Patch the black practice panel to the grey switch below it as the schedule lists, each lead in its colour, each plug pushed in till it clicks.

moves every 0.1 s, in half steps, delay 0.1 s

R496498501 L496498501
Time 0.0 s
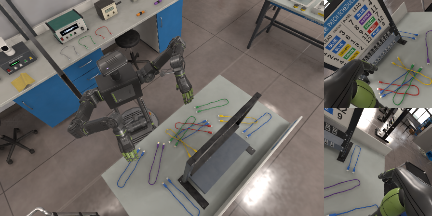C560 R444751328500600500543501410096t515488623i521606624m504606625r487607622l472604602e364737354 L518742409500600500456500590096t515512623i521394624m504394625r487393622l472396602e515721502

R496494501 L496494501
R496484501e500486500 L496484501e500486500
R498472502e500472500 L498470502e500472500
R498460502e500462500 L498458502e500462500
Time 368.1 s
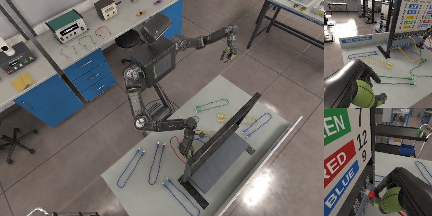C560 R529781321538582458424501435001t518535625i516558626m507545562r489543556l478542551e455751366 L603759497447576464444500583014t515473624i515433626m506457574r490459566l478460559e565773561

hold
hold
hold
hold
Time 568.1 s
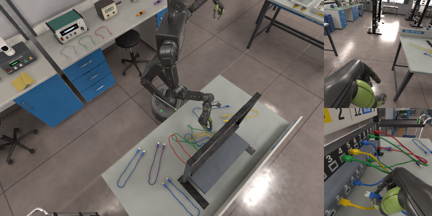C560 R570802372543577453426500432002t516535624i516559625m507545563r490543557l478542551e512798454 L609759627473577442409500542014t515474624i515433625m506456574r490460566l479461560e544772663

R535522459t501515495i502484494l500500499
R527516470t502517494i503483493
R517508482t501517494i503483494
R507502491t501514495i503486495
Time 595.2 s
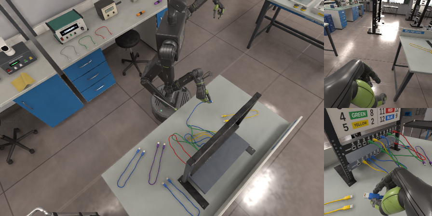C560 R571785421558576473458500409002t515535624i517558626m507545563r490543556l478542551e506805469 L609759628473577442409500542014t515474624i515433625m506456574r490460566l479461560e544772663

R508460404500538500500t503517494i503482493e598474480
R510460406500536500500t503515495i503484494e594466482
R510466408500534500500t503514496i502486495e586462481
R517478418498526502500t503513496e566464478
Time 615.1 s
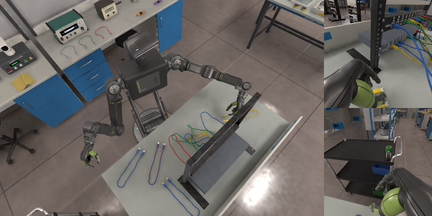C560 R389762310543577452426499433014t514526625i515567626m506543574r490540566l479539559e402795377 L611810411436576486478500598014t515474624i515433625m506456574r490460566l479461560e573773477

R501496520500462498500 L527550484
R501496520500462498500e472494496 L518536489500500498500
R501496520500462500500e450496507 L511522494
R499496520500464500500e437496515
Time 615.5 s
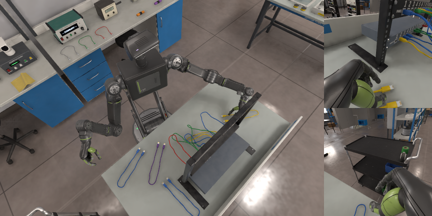C560 R390762314555577466448499414014t514526625i515567626m506543574r490540566l479539559e395794377 L615819408437576486479500598014t515474624i515433625m506456574r490460566l479461560e575770466

R499496520500464498500e435494518 L500500500500500498500
R501496520500462498500e436492521
R503494521500462500500e436490523
R505496519500462500500e438486523
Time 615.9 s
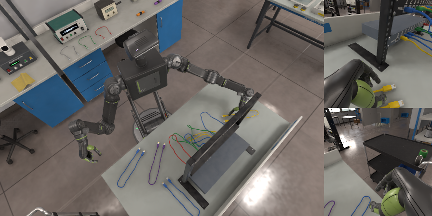C560 R391761319561577483474500404014t514526625i515567626m506543574r490540566l479539559e381792382 L615820408437577486479500598014t515474624i515433625m506456574r490460566l479461560e576769465

R505496519500462498500e440484523
R503496519500464498500e440482523
R503494521500464498500e442478524
R505496521500462498500e444474524
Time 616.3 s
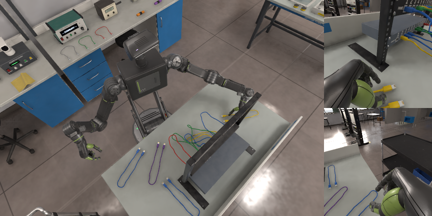C560 R393761324564577501501500400014t514526625i515567626m506543574r490540566l479539559e368788387 L615820407437577486479500598014t515474624i515433625m506456574r490460566l479461560e576769465

R505496519500462500500e446470522
R505496519500462500500e449468519
R507494521500464498500e449464517
R507496521500464498500e451462517
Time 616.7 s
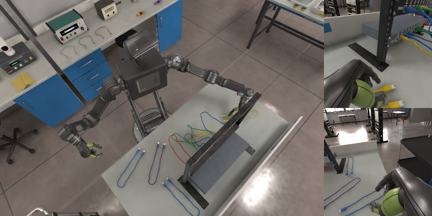C560 R394760329561577519529500404014t514526625i515567626m506543574r490540566l479539559e357781391 L615820407437577486479500598014t515474624i515433625m506456574r490460566l479461560e576769465

R505496521498462500500e456458512
R505494519498464500500e463458506
R506494517500468498500e471462502
R504496515500476498500e480472501
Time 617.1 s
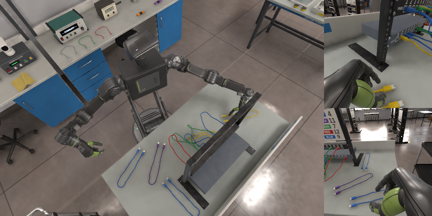C560 R396759333554577534553500415014t514526625i515567626m506543574r490540566l479539559e348772393 L615820408437577486479500598014t515474624i515433625m506456574r490460566l479461560e576769465

R502498510500484500500e486480500
Re494490499
hold
hold
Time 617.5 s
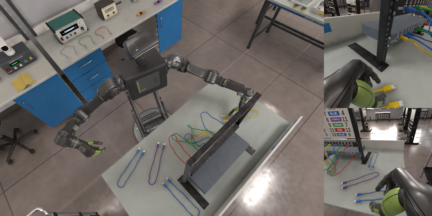C560 R396759334551577538559500420014t514526625i515567626m506543574r490540566l479539559e347770393 L615820407437577486479500598014t515474624i515433625m506456574r490460566l479461560e576769465

hold
R500498502
hold
R501498504 L500498502
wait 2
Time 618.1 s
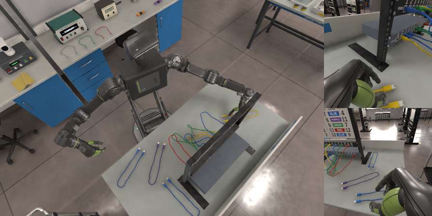C560 R396759335552577538559500419014t514526625i515567626m506543574r490540566l479539559e347770393 L615820407437577486479500598014t515474624i515433625m506456574r490460566l479461560e576769465

L500496502
hold
L498498502
L492504497
L483510491500502500500
L474516488
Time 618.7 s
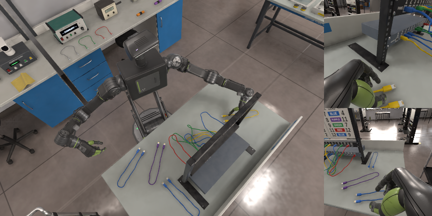C560 R396759335552577538559500419014t514526625i515567626m506543574r490540566l479539559e347770393 L614820407437577487479500598014t515474624i515433625m506456574r490460566l479461560e575771465

L472522488
L479524491
L490522497
L498516500
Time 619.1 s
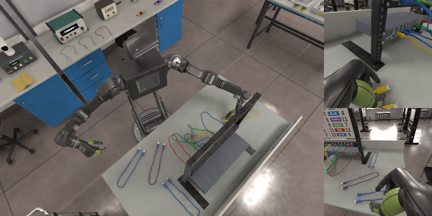C560 R396759335552577538559500419014t514526625i515567626m506543574r490540566l479539559e347770393 L610825404437577487480500598014t515474624i515433625m506456574r490460566l479461560e572775466

L500510502500502500500
hold
hold
hold
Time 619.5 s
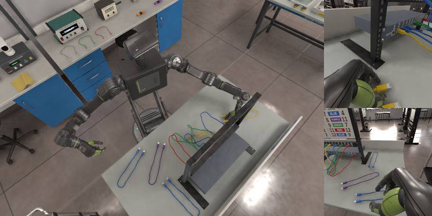C560 R396759335552577538559500419014t514526625i515567626m506543574r490540566l479539559e347770393 L610827404437577488481500598014t515473624i515433625m506456574r490460566l479461560e573774464

L498496502
L500494502t500496500i500504500
L500494502
Lt500496500i500504500
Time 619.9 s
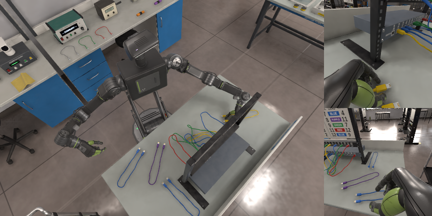C560 R396759335552577538559500419014t514526625i515567626m506543574r490540566l479539559e347770393 L610827404437577488481500598010t515471624i515436625m506456574r490460566l479461560e572774465

Lt500496500i500504500
Lt500496500i500504500
Lt500496500i501504500
Lt500496500i501505500
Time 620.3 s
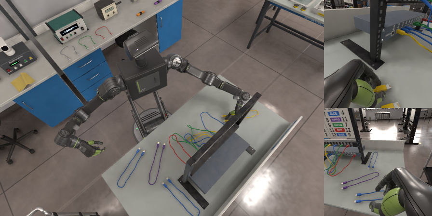C560 R396759335552577538559500419014t514526625i515567626m506543574r490540566l479539559e347770393 L610827405437577488481500598004t515467624i516440625m506456574r490460566l479461560e572774465

Lt500499500i500501500
Lt500495498i500505498m500500498r500500498l500500499
Lt500493497i500506497m500500497r500500497l501500497
Lt500492498i501508498
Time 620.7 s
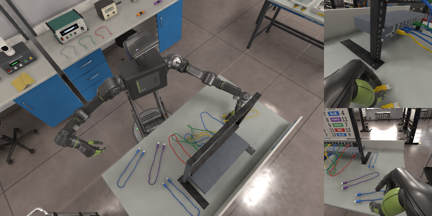C560 R396759335552577538559500419014t514526625i515567626m506543574r490540566l479539559e347770393 L610827404437577488481500598003t515466624i516441625m506456573r490460565l479461559e572774465

L500502500m500500497r500500497
L500506500m500500497r500500497l500500497
L500508502m500500497
L498510502i501506498m500500497r500500497
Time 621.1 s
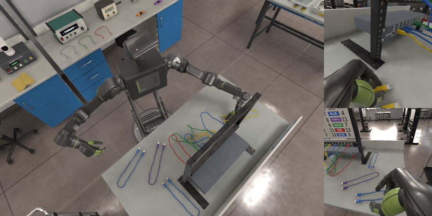C560 R396759335552577538559500419014t514526625i515567626m506543574r490540566l479539559e347770393 L610827404437577487480500598002t516466624i516442625m506456569r490460561l479461555e573774464

L498510502t500492498m500500497l500499498
hold
Lm500500497r500499498
hold
Lt499490497i501508497l500499499
L498504502t500485495i502513495r499499499
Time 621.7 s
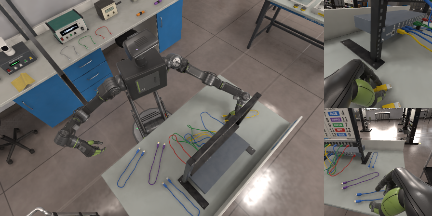C560 R396759335552577538559500419014t514526625i515567626m506543574r490540566l479539559e347770393 L610827404437577487480500598002t516466624i516442625m506456565r491459558l479460553e573774464

L498500502t500482494i502516494m500499499l500499499
Lr499499499l500499499
Li503516494m500499498r500499499
Lr500499499
hold
L500498502
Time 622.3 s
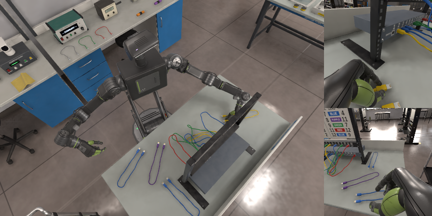C560 R396759335552577538559500419014t514526625i515567626m506543574r490540566l479539559e347770393 L610827404437577488481500598002t516465624i516442625m506455563r490458557l478458552e573774464

L498492502
L498482502
L500466502498498500500
L501454504498494500500
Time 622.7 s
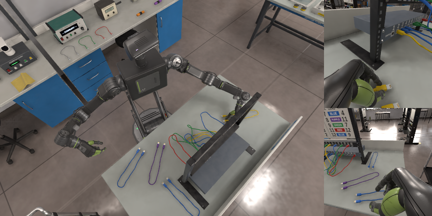C560 R396759335552577538559500419014t514526625i515567626m506543574r490540566l479539559e347770393 L610825404437577488480500598002t515465624i516442625m506455563r490458557l478458552e572775467

L500460510500486500500
L500474516500476500500
L499486520500468500500
L501492522498464500500t503483494r500499499l500500499
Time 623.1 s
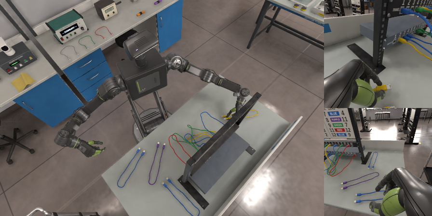C560 R396759335552577538559500419014t514526625i515567626m506543574r490540566l479539559e347770393 L610818406439577480468500595002t515465624i516442625m506455563r490458557l478458552e569779480

L501494522498464500500
L501496522498464502500e468514564
L501496522498462502500
L501496522500462500500
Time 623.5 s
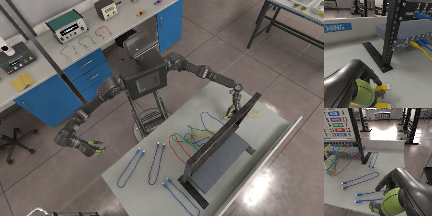C560 R396759335552577538559500419014t514526625i515567626m506543574r490540566l479539559e347770393 L611817410447577463443500582002t515465624i516442625m506455563r490457556l478458551e562782494

L499496520500462500500
L499496520500464500500
L501496520500464500500
R500498500 L503496521498462500500
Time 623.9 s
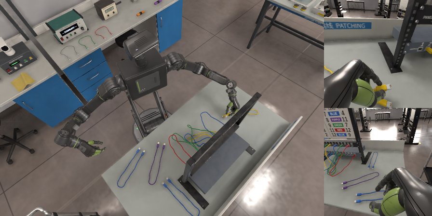C560 R396759335552577538559500419014t514526625i515567626m506543574r490540566l479539559e347770393 L611817414459577450423500563002t515465624i516442625m506455563r490457556l478458551e554784504

L503496521498462500500
L503496521500462500500
L503496519500464500500
L503496519500464500500
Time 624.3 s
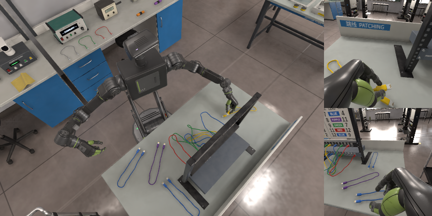C560 R396759335552577538559500419014t514526625i515567626m506543574r490540566l479539559e347770393 L613816418475577441408500539002t515465624i517442625m506455563r490457556l478458551e546788509

L501498518500462500500
L503496519500462500500
L503496519500462500500
L503496519500462500500
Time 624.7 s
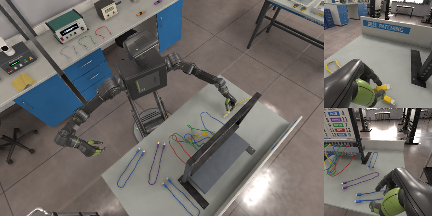C560 R396759335552577538559500419014t514526625i515567626m506543574r490540566l479539559e347770393 L614816422492577436401500512002t515465624i517442625m506455563r490457556l478458551e536795506

L503498519500462500500
L504496517500464500500
L504496517500464500500
L505496519500462500500
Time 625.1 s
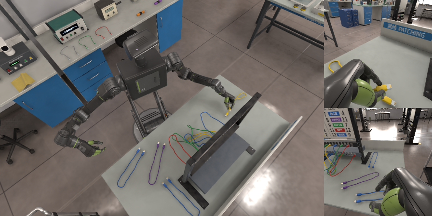C560 R396759335552577538559500419014t514526625i515567626m506543574r490540566l479539559e347770393 L615815426510576436401500484002t515465624i517442625m506455563r490457556l478458551e527802498

L503498519500462500500
L504498517500462500500t504483494e475520454
L504498515500462500500e488510470
L504496517500464500500e495506477
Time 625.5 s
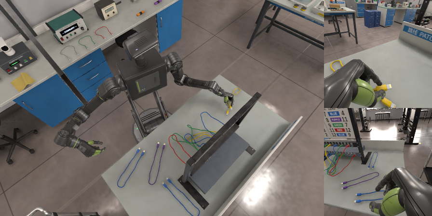C560 R396759335552577538559500419014t514526625i515567626m506543574r490540566l479539559e347770393 L616815430528576441410500457002t516465624i517442625m506455563r490457556l478458551e521806489

L506498517500464500500e503502482
L506498517500462500500e507504479
L506498517500462500500e515500484
L504498515500464502500e513502478
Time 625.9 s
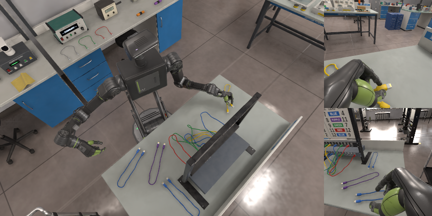C560 R396759335552577538559500419014t514526625i515567626m506543574r490540566l479539559e347770393 L618814434543576451425500434002t517465624i516442625m506455563r490457556l478458551e522807485

L506496515500464500500e514500472
L506500515500462500500e520498477
L506498517500462500500e521498471
L506498517500462502500t501483494e516500460
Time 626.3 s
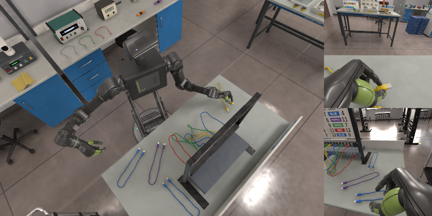C560 R396759335552577538559500419014t514526625i515567626m506543574r490540566l479539559e347770393 L619814438555576465447500415002t517465624i516442625m506455563r490457556l478458551e526806479

L506498515500462502500
L508498515500464500500
L506498515502464500500
L506502515502466500500
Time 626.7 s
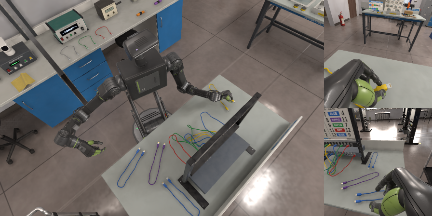C560 R396759335552577538559500419014t514526625i515567626m506543574r490540566l479539559e347770393 L620813442562576481472500404002t517465624i516442625m506455563r490457556l478458551e528806469

L504518511500474500500
L505534509500482500500
L503546507500490500500
L502550502e493504507
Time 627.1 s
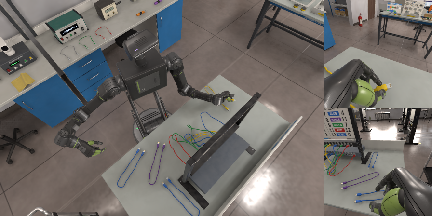C560 R396759335552577538559500419014t514526625i515567626m506543574r490540566l479539559e347770393 L621818444564576493489500401002t517465624i516442625m506455563r490457556l478458551e528806464

L500544500e501502520
L500532502e510498526
L502520502e507498517
L502514502
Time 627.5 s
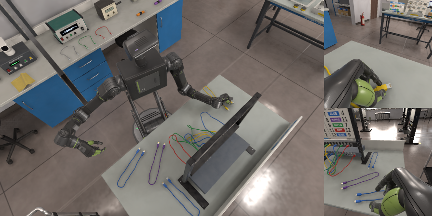C560 R396759335552577538559500419014t514526625i515567626m506543574r490540566l479539559e347770393 L621827444564576494490500401002t517465624i516442625m506455563r490457556l478458551e529806469

hold
hold
hold
hold
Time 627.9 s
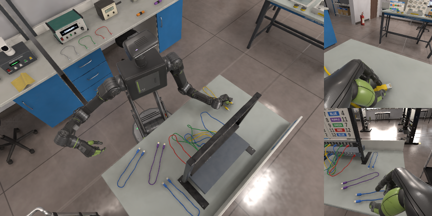C560 R396759335552577538559500419014t514526625i515567626m506543574r490540566l479539559e347770393 L622828444564576494490500401002t517465624i516442625m506455563r490457556l478458551e529806469

hold
L502500500
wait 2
L502500502
hold
Lt500487496i501512496
Lt500496499i500504499
Lt500501500i500499500
Lt501503500i501497500
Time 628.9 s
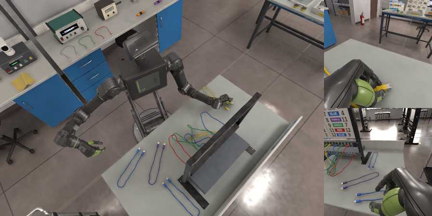C560 R396759335552577538559500419014t514526625i515567626m506543574r490540566l479539559e347770393 L622828444564576494490500401003t516466624i516441626m506455563r490457556l478458551e529806469

Lt500505500i500495500
Lt500508500i500492500m500502503r500502504l501502504
Lt499506500i499494500m500501503r500501503l500501503
Lt499503500i499497500m500501508r500502507l501502506
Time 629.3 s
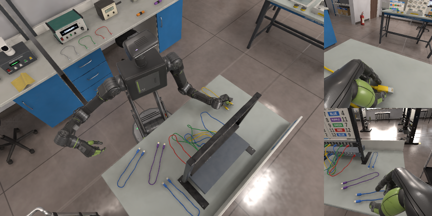C560 R396759335552577538559500419014t514526625i515567626m506543574r490540566l479539559e347770393 L622828444564576494490500401012t516472625i516434626m506456564r490458558l478459552e529806469

Lr500501504
Lm500499505r500500504l500500503
Lm500499503r500500502l500500502
Lm500500502r500500502l500500502
